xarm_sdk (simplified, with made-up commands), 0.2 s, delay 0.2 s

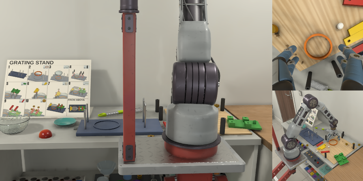R 772 -83 902, 0 0 -100, -86 51 0, 115, tips 18 -66 146, 18 66 147, -18 66 147, -18 -66 147. Base. Camera -543 214 1281, 97 -6 -22, -6 -100 0
arm.set_servo_cartesian([771.9, -83.1, 901.7, -180.0, 0.3, -120.5])
arm.set_gripper_position(776)
arm.move_thumb(18.4, -65.6, 146.3)
arm.move_index(18.4, 65.6, 146.7)
arm.move_middle(-18.4, 65.6, 146.7)
arm.move_ring(-18.4, -65.6, 146.7)
base.move(0.0, 0.0, 0.0)

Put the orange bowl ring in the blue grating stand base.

arm.set_servo_cartesian([770.3, -83.1, 899.4, -180.0, 0.3, -120.5])
arm.set_gripper_position(773)
arm.move_thumb(18.4, -65.5, 146.0)
arm.move_index(18.4, 65.3, 146.3)
arm.move_middle(-18.4, 65.3, 146.3)
arm.move_ring(-18.4, -65.3, 146.3)
